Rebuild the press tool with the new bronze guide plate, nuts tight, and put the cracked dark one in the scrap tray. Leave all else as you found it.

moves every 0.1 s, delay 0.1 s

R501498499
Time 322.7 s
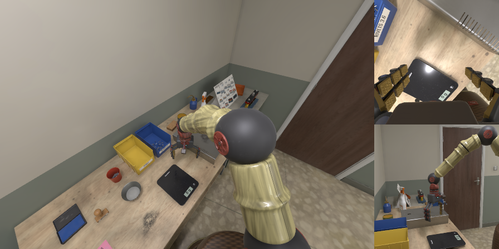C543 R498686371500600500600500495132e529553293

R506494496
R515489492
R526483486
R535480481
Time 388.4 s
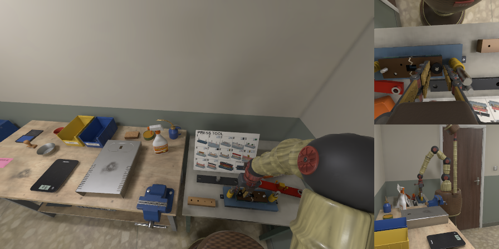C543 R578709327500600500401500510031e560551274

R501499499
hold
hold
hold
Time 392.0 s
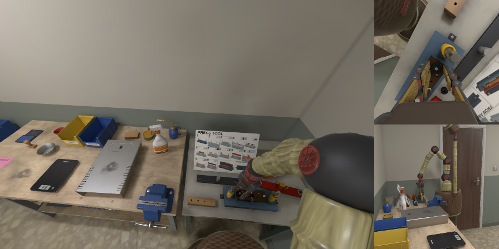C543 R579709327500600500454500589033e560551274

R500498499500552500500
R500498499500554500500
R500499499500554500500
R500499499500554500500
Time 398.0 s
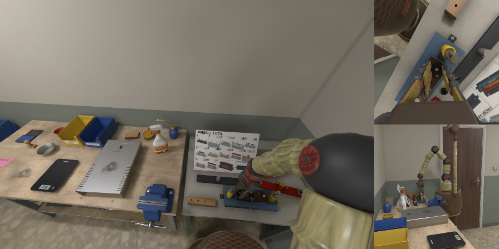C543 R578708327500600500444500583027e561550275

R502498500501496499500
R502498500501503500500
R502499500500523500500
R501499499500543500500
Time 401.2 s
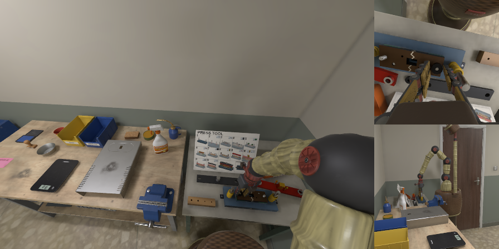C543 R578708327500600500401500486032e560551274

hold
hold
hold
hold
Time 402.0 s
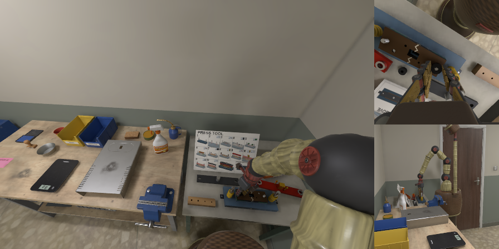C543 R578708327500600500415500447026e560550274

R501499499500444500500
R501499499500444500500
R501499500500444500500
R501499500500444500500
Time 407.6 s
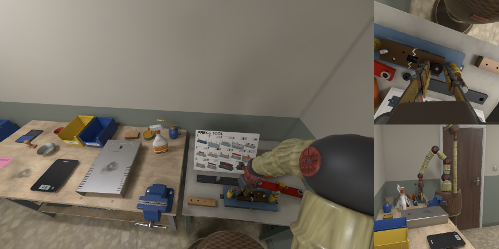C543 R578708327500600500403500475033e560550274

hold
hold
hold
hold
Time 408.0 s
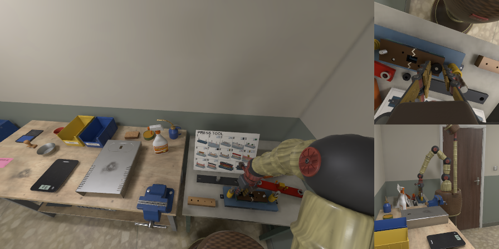C543 R578708327500600501403500475028e560550273

hold
hold
R501498498
hold
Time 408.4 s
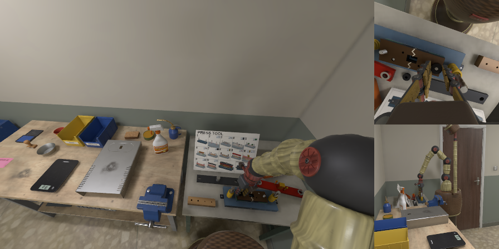C543 R578708327500600501403500475027e560550273

hold
R501498499500477500500
R501498499500454500500
R501498499500446500500
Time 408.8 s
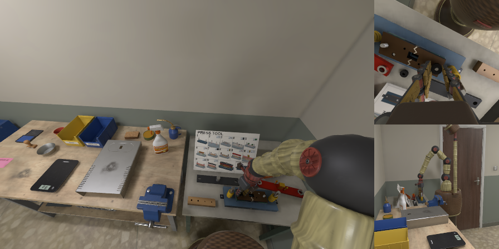C543 R578708326500600501412500453027e560550273

R500498499500445500500
R500498499500445499500
R500498499500445500500
R500498499500445500500
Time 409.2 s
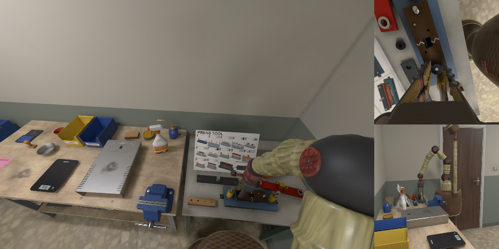C543 R578708326500600500473500404026e560550273

R500498499500445500500
R500498499500445500500
R500498499500445500500
R500498499500445500500
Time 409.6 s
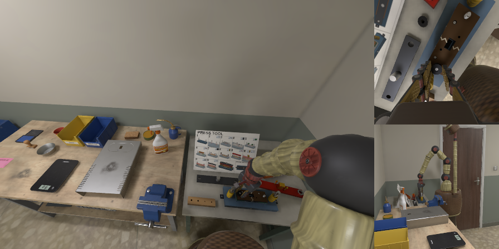C543 R578708326500600501552500415026e560550273

R500498498500445500500
R500498498500445500500
R500499498500445500500
R500499498500445500500
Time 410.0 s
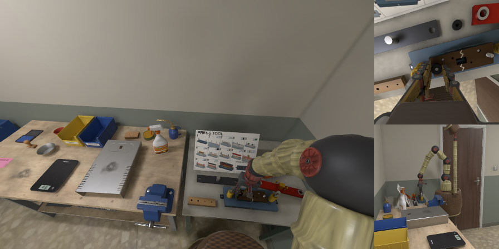C543 R578708326500600501598500480026e560550273

R501499498500444500500
R501499498500444500500
R501499498500445499500
R501499498500445499500
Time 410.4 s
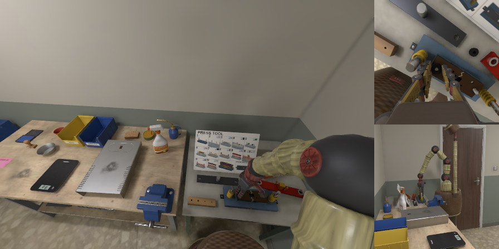C543 R578708326500600501581500558026e560550273

R501499498500445500500
R501499499500445500500
R501499499500445499500
R501499499500445499500
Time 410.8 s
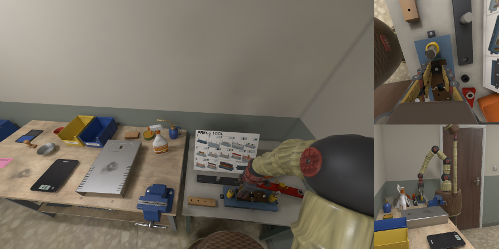C543 R578708327500600501513499599026e560550273

R501499499500445499500
R501499499500445500500
R501499499500448500515
R502499499500466500507
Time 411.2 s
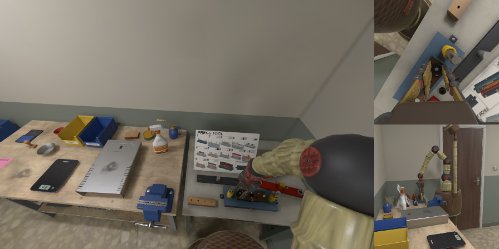C543 R578708327500600500437500578026e560550273

R502498499500485499500
hold
R502498499500503500500
R501499499500523500500
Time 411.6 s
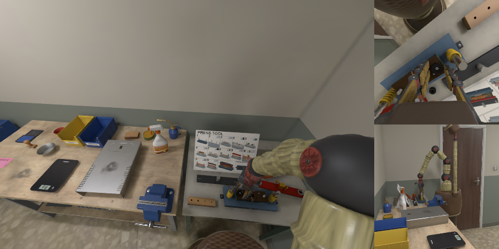C543 R579708326500600500422500562036e560550273

R500499499501543500500
R500499499501552500500
R500498499500554500500
R500498499500554500500
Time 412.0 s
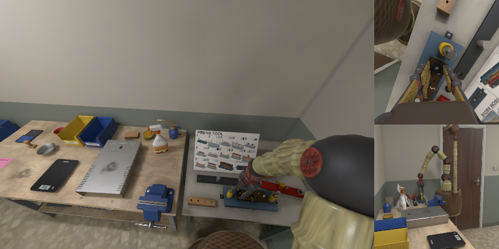C543 R579708326500600501472499596034e560550273

R500499499500554500500
R500499499500554500500
R500499499500554500500
R500498499500553500500
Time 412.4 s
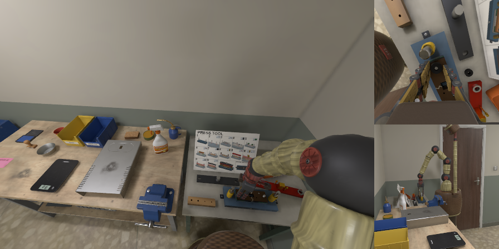C543 R579708327500600500550500587034e560550273

R500498499501553500500
R500499499501554500500
R500499498500554500500
R501499499500554501500
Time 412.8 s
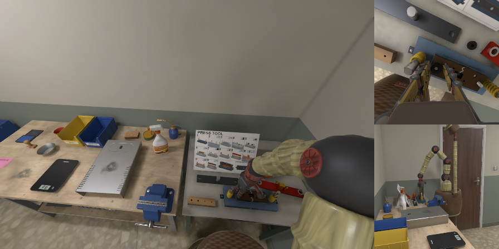C543 R579708326500600501597499524034e560550273

R501498500500554500500
R500499499500554500500
R500499499500553500500
R500499498501553500500
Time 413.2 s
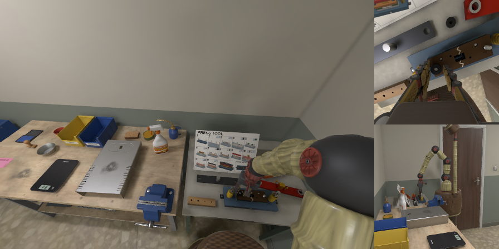C543 R579708327500600500585500447034e560550273

R500498499501554500500
R500498499500554500500
R500498499500554500500
R500499499500554500500
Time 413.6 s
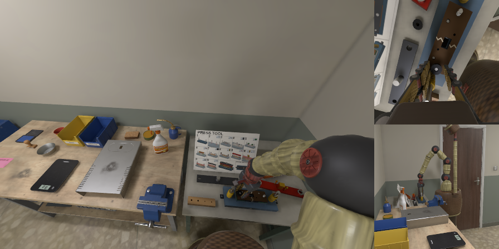C543 R579707327501600500522500402034e560550273

R500499499501554500500
R500499499501554500500
R500499499500553500500
R500498499500553501500
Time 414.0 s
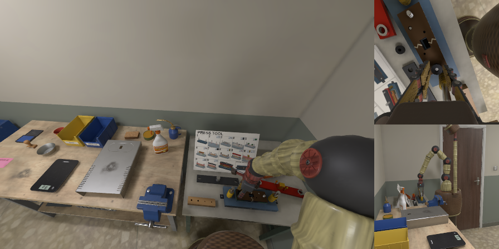C543 R579708326500600500445501417034e560550273

R500498499501550500482
R500499499501533500500
R499499499500514500500
R500499499500504500500
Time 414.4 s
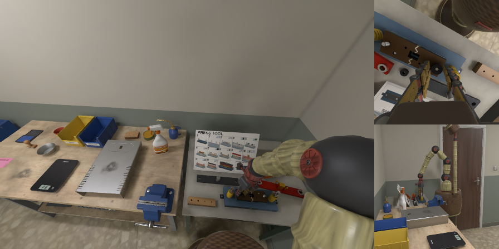C543 R579708326500600501408500462033e560550273

hold
hold
hold
hold
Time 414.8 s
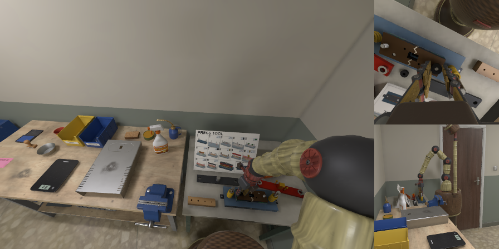C543 R578708326500600501407500463028e560550273

R501498499500477500500
R501498499500454500500
R501498499500445500500
R501498499500445500500
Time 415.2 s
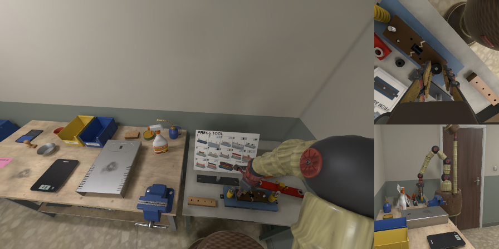C543 R578708326500600500431500428027e560550273

R501498499500444500500
R501498499500444500500
R501499499500445500500
R500499499500445500500
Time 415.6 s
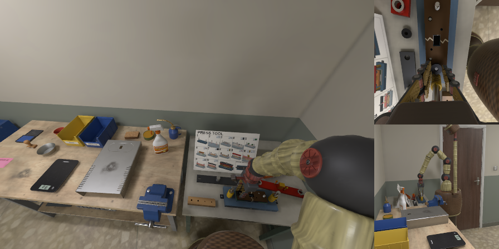C543 R578708326500600500506500400027e560550273

R500499499500445500500
R500499499500445500500
R500499499500444500500
R500499499500444500500
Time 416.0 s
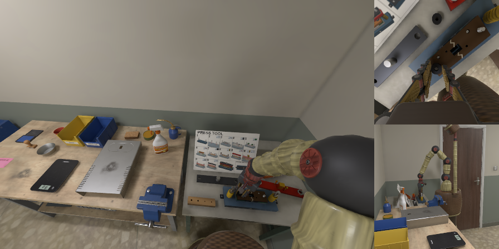C543 R578708327500600500577500436027e560550273

R500499499500445500500
R500499499500445500500
R500499499500444500500
R500499499500444500500
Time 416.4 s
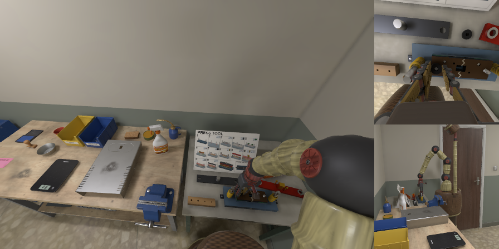C543 R578707327500600500599500514027e560550273

R500499499500445500500
R500499499500445500500
R500499498500445500500
R500499498500445500500
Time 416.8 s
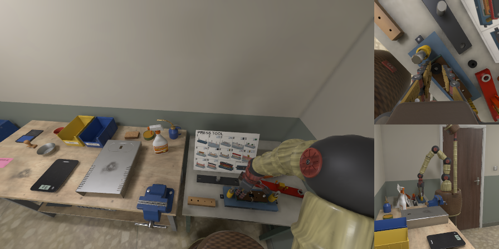C543 R578707327500600500557500582027e560550273

R500499498500444500500
R500499498500444500500
R501499498500445500500
R501499499500445499500
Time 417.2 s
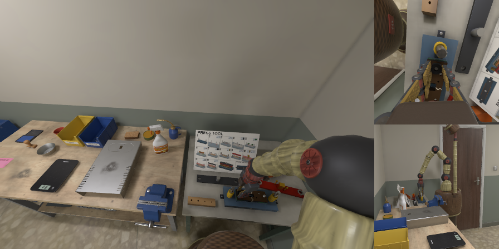C543 R578707326500600501479499598027e560550273

R501499499500445499500
R501499499500448500500
R501497499500467500500
R501496499500488500500
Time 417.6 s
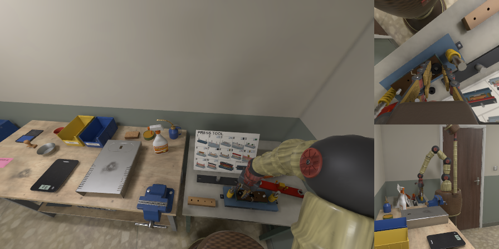C543 R578707327500600500417500556027e560550273

R501496499
hold
hold
R501486499
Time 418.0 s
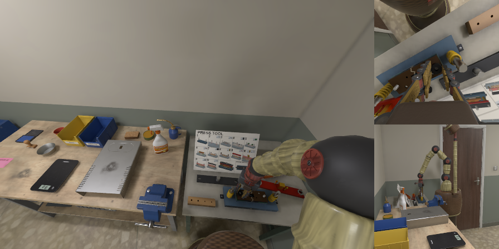C543 R578707326500600500415500552027e560550272

R500473499500502500500
R497461500500509500500
R492457501500518500500
R486462504500531500500
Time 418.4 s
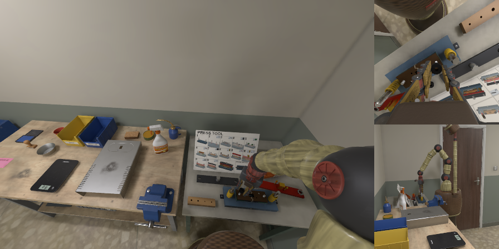C543 R577695327500600501420500560027e557546264

R482473506500542500500
R480485508500547501500
R479492508500548501500
R479498507500549501500
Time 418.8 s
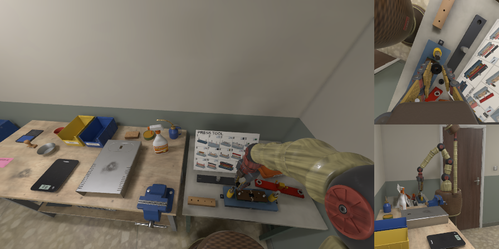C543 R570685330501600501469499595027e553543256

R479501506500549501500
R479504506501549501500
R479505507501549501500
R479506507501549501500
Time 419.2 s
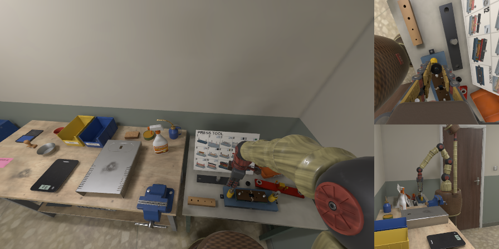C543 R560686333501600500540499592027e551543258

R480507507500549501500
R480511506500549501500
R480515506501548501500
R481525506501546500500
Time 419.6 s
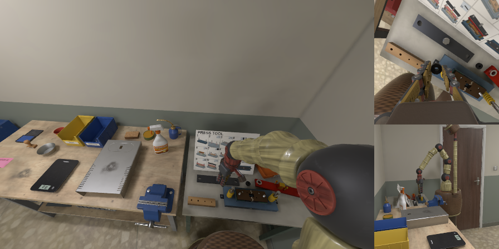C543 R551691336501600500591499542027e550544264

R483534505501541501500
R488544503501527501500
R495549501501513501500
R500547500501505501500
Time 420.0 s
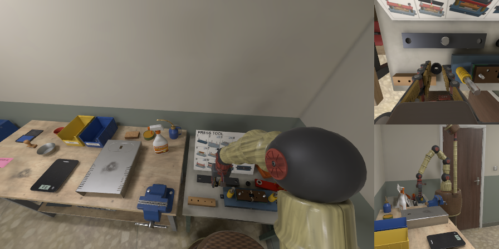C543 R545707338501600500600499493027e548550277

R501541499
R501530498
R501520498501499500516
R501510499
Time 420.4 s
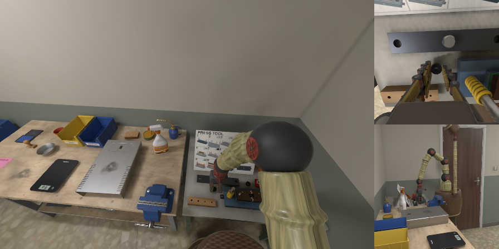C543 R545724338500600500600500490027e547560291

R501503499
R501500499
R501499499500500500500
R501499499
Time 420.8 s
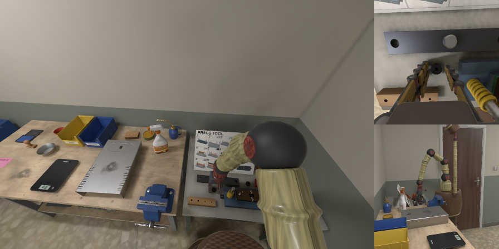C543 R545726338500600501600500491043e547561293

hold
hold
hold
R501486499
R501472499
